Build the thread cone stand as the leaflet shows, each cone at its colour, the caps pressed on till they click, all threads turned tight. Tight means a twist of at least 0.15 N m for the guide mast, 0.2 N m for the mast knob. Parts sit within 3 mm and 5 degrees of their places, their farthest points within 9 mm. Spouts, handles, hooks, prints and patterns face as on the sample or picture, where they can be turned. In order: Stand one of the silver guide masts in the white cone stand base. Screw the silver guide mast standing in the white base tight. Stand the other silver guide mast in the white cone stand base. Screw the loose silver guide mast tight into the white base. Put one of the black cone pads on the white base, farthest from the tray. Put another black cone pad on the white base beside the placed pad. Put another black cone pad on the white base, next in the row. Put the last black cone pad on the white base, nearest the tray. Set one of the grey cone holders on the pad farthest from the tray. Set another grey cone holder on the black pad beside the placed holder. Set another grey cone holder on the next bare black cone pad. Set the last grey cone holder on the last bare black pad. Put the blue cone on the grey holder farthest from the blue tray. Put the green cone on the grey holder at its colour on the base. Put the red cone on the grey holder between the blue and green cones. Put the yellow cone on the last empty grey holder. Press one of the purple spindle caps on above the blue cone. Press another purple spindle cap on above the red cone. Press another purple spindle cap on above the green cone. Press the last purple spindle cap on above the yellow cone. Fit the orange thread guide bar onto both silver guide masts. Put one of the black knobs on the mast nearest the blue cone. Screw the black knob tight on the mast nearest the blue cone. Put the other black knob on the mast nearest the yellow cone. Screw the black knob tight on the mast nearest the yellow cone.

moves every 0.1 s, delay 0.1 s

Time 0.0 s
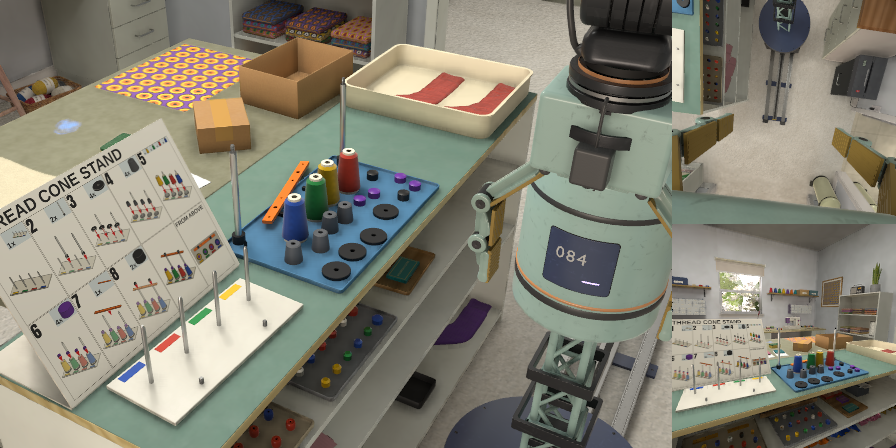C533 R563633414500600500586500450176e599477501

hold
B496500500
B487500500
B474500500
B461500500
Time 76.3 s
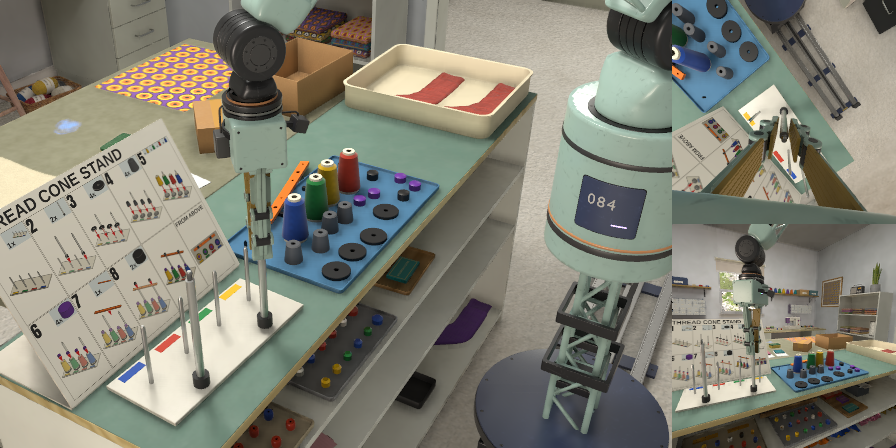C533 R470688523500600500533500405022e542517559

R500500500500458500500
R500500500500458500500
R500500500500457500500
R500500500500457500500
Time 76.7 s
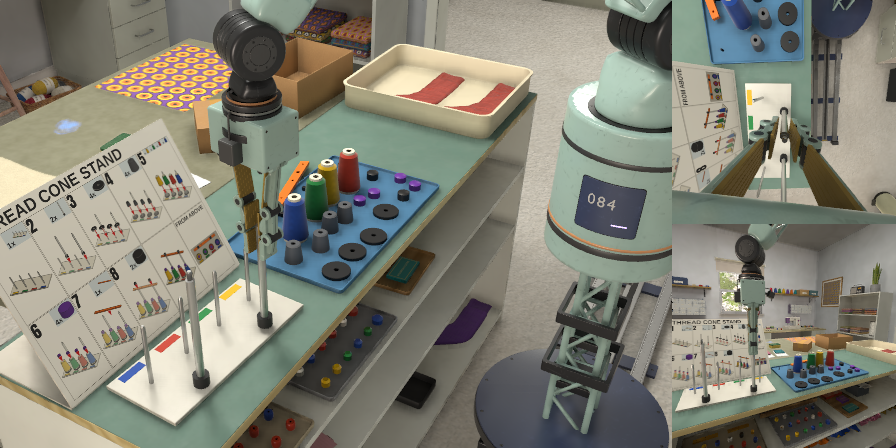C533 R470688523500600500581500442022e542517559

R500500500500458501500
R500500500500458501500
R500500500500458500500
R500500500500458500500
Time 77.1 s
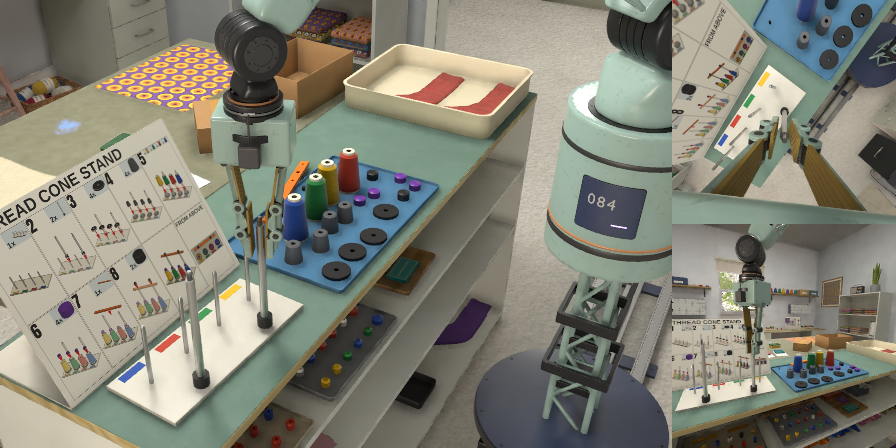C533 R470688523500600500600500500022e543517558

R500500500500457500500
R500500500500457500500
R500500500500458500500
R500500501500458500500
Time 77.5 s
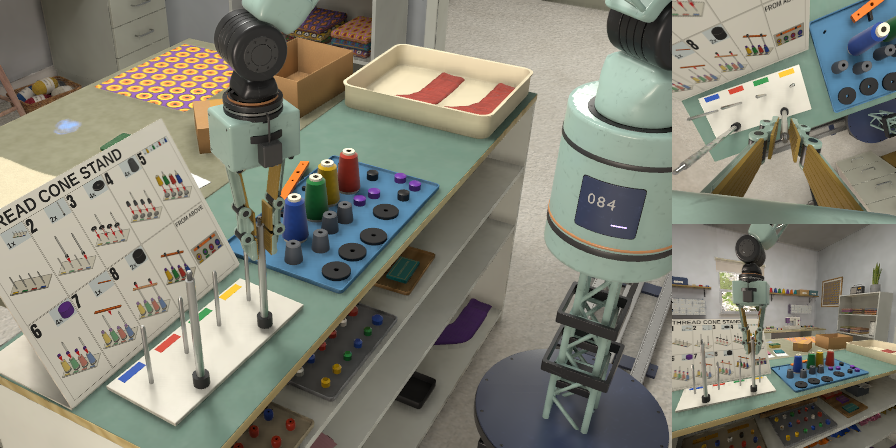C533 R470688523500600500581500559022e542517558

R500500500500458500500
R500500500500458500500
R500501500500457500500
R500500500500458500500
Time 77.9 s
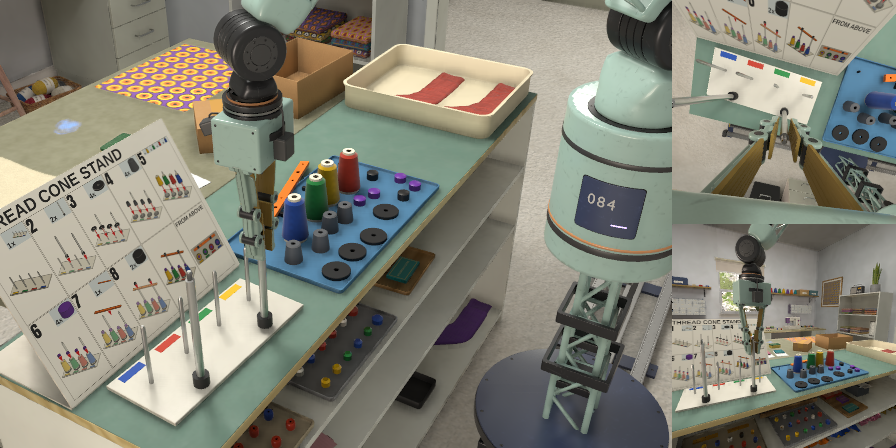C533 R470688523500600500532500595022e542517559

R500500500500464500500
R500500500500471500500
R500500500500480500500
R500500500500487500500
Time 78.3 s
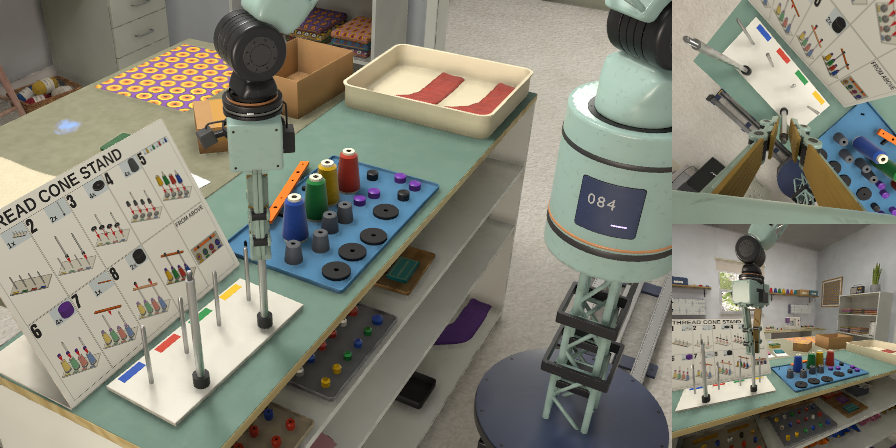C533 R470688523500600500483500599022e542517559

R500500500500494500500
hold
hold
R500500500500500500478
hold
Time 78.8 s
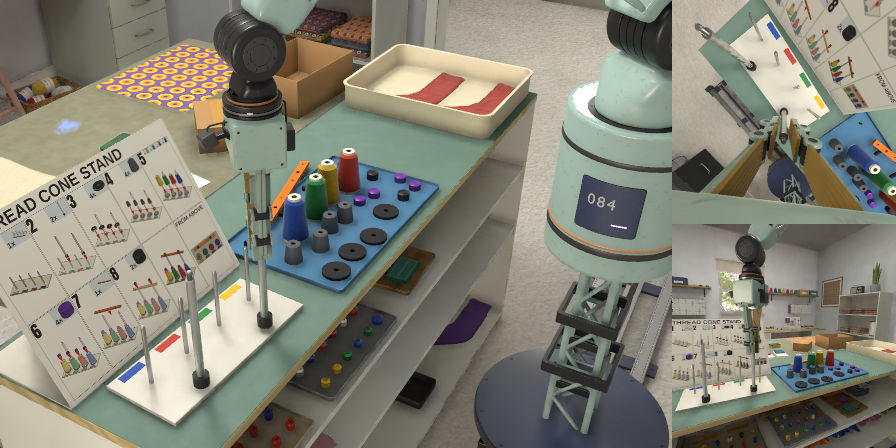C533 R470688523500600500475500597022e542517559

hold
hold
hold
hold
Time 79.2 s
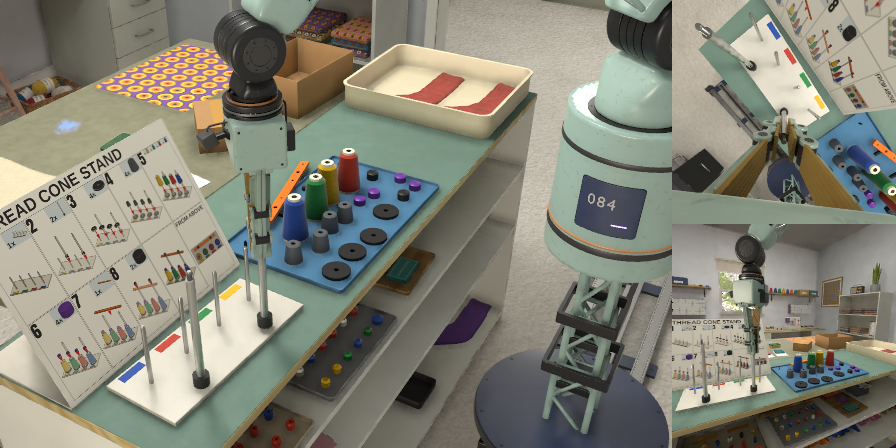C533 R470688523500600500475500597012e542517558

R500500500500503500500
R500500500500518500500
R500500500500533500500
R500500500500541500500
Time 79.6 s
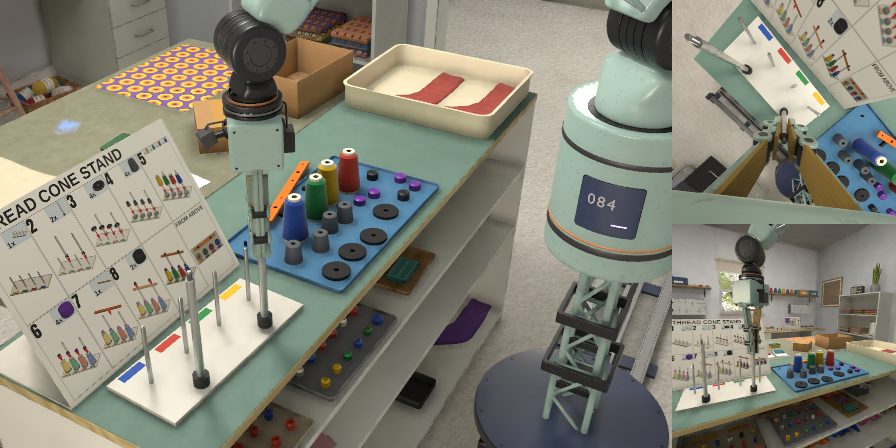C533 R470688523500600500492500600012e542517558

R500500500500543500500
R500500500500543500500
R500500500500542500500
R500500500500542500500
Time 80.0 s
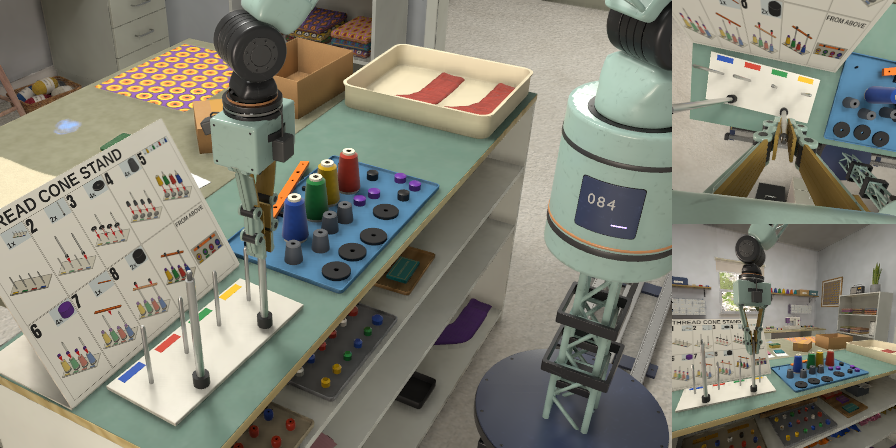C533 R470688523500600500545500589012e542517558

R500500500500543500500
R500500499500543500500
R500500499500542500500
R500500499500542500500
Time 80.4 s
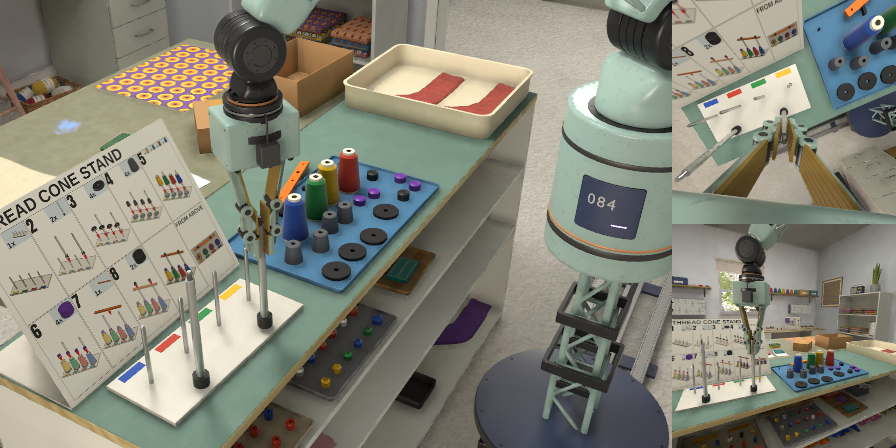C533 R470688523500600500592500540012e542517558

R499500499500542500500
R499500499500543500500
R499500499500543500500
R499500499500543500500
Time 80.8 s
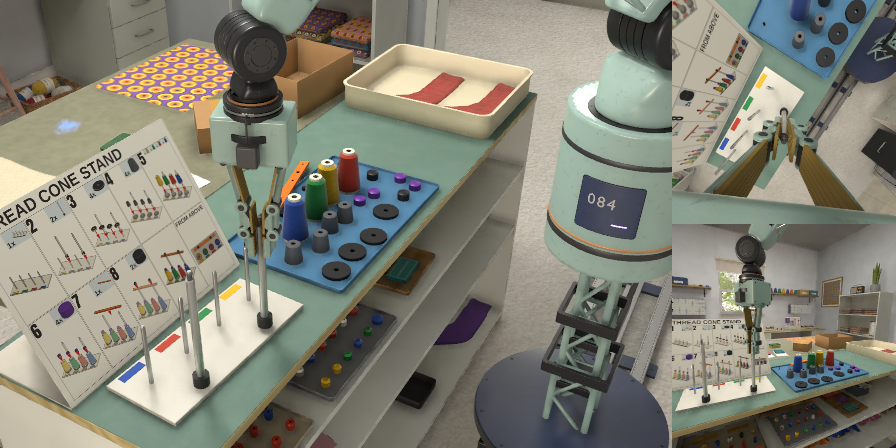C533 R470688523500600500598500479012e542517558

R499500499500542500500
R499500499500542500500
R499500499500542500500
R498500499500543500500
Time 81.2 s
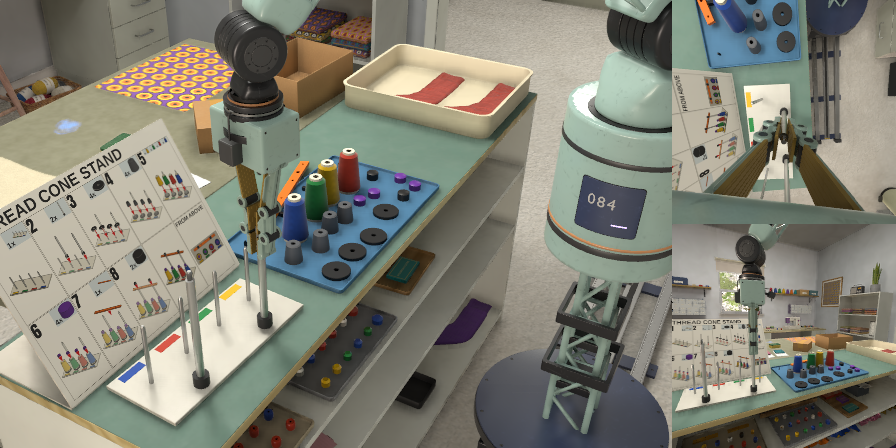C533 R470688523500600500567500426012e542517558

R498500499500543500500
R498500499500542500500
R498500500500542500500
R498500500500543500500
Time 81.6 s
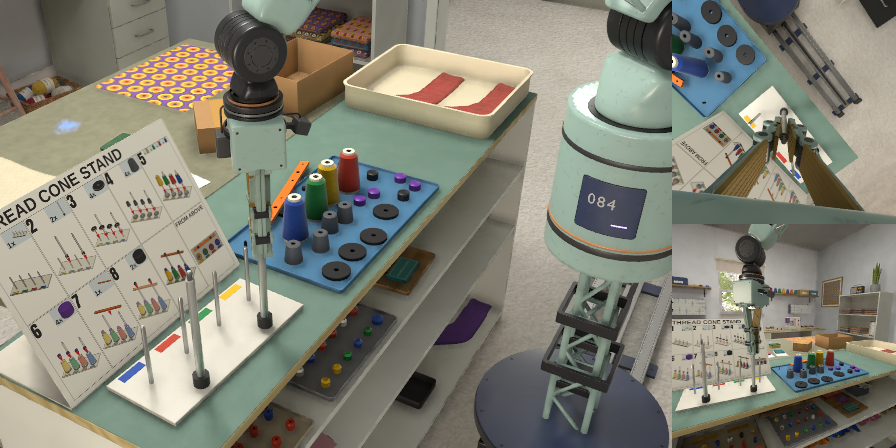C533 R470688523500600500512500401012e542517558

R498500500500543500500
R498500500500542500500
R498500500500542500500
R498500500500543500500
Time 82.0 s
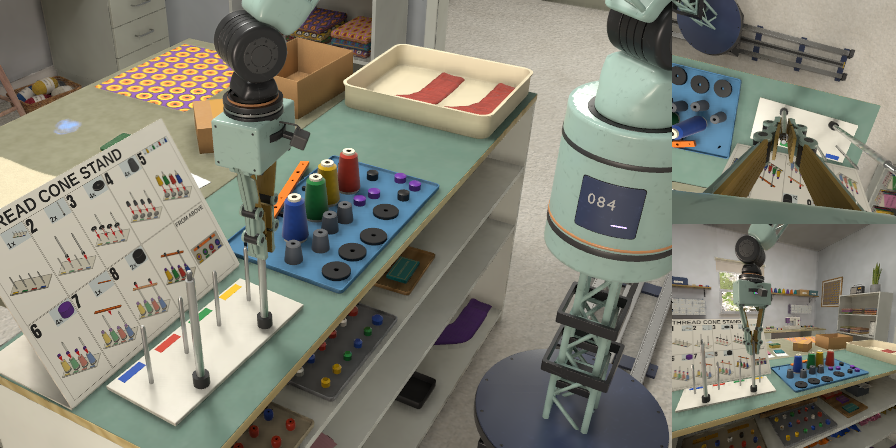C533 R470688523500600500452500412012e542517558

R498500500500543500500
R498500501500542500500
R499500501500542500500
R499500501500543500500
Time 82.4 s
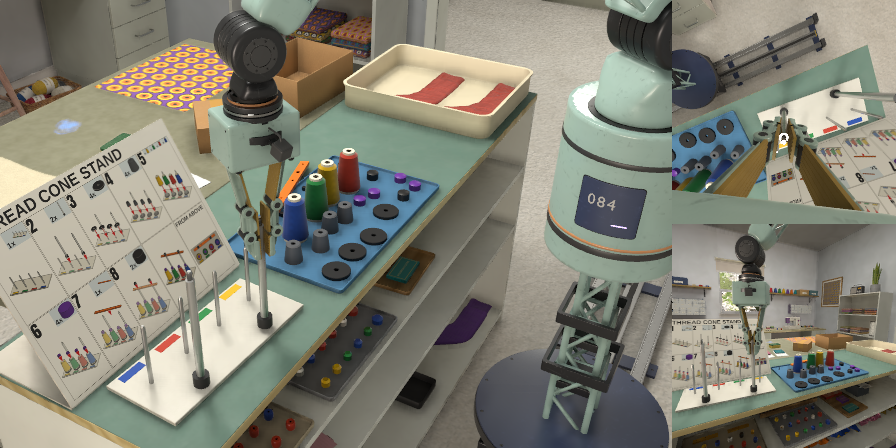C533 R470688523500600500410500457012e542517558

R499500501500543500500
R499500501500542500500
R499500501500542500500
R499500501500542500500
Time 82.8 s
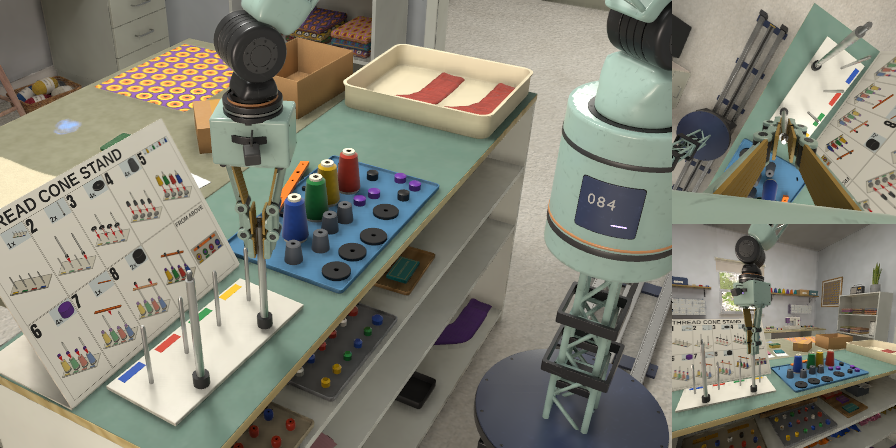C533 R470688522500600500402500518012e542517558

R499500501500542500500
R500500501500537500500
R500500501500530500500
R500500501500520500500
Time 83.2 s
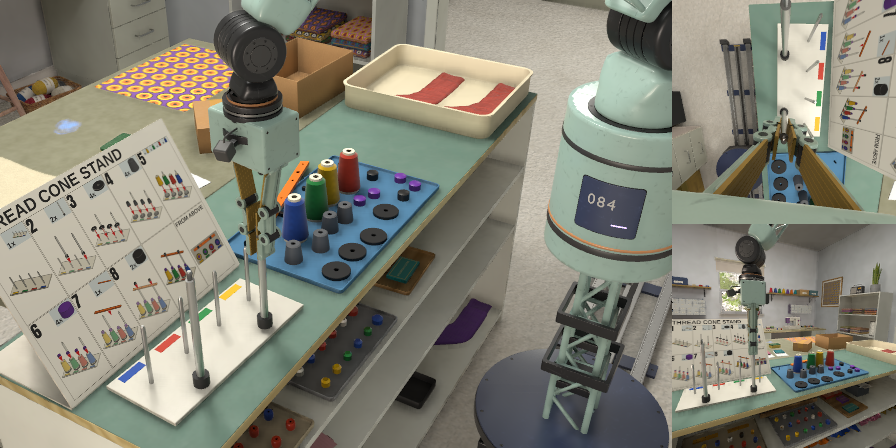C533 R470688523500600500423500564012e542517558

R500500501500512500500
R500500501500506500500
hold
hold
